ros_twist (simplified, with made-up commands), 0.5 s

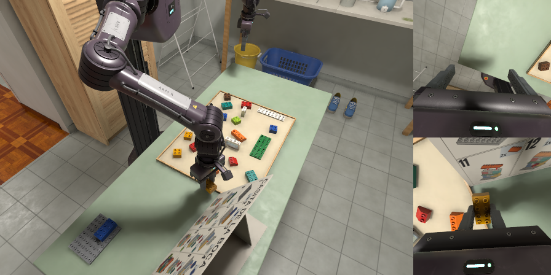R 386 -506 59, 0 0 -100, -55 -83 0, 31. L 402 280 178, 0 0 -100, 0 -100 0, 110. Base. Camera 478 -962 795, -14 66 -74, 97 22 1

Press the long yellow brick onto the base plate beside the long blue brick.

right_twist: {linear: {x: -0.223, y: -0.166, z: 0.004}, angular: {x: 0.00, y: 0.00, z: -1.03}}
right_gripper: {position: 0.001}
left_twist: {linear: {x: 0.000, y: -0.001, z: 0.000}, angular: {x: 0.00, y: 0.00, z: 0.00}}
left_gripper: {position: 0.110}
cmd_vel: {linear: {x: 0.000, y: 0.000}, angular: {z: 0.000}}
